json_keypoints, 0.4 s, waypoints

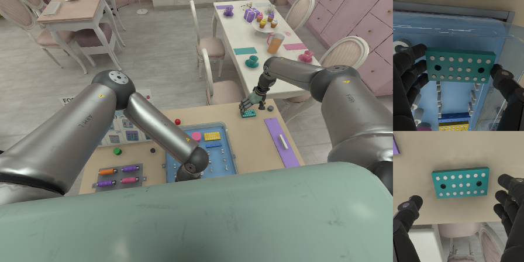R 614 -414 53, 0 1 -100, -3 100 1, 103, tips 0 -61 145, 23 60 146, 0 59 147, -23 60 147. L 212 31 80, 0 11 -99, -1 99 11, 85, tips 0 53 145, 23 -49 146, 0 -49 146, -23 -49 146. Base. Camera 120 -10 782, 46 -6 -89, -12 -99 0
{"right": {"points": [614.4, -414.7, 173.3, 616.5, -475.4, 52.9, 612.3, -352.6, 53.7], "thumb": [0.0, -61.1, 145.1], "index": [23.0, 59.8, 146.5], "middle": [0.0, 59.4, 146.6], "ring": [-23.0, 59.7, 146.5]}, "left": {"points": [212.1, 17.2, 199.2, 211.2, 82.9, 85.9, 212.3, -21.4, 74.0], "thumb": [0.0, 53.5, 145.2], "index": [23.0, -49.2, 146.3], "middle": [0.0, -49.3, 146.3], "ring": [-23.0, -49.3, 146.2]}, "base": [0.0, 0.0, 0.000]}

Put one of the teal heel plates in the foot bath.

{"right": {"points": [614.2, -415.1, 173.5, 616.2, -475.8, 53.1, 612.0, -352.7, 53.9], "thumb": [0.0, -61.1, 144.6], "index": [23.0, 59.5, 145.9], "middle": [0.0, 59.7, 146.5], "ring": [-23.0, 60.1, 146.5]}, "left": {"points": [208.0, 20.3, 183.3, 207.2, 79.8, 69.7, 208.2, -9.7, 58.6], "thumb": [0.0, 39.1, 145.1], "index": [23.0, -39.9, 146.3], "middle": [0.0, -40.9, 146.3], "ring": [-23.0, -41.0, 146.2]}, "base": [0.1, -0.2, 0.000]}
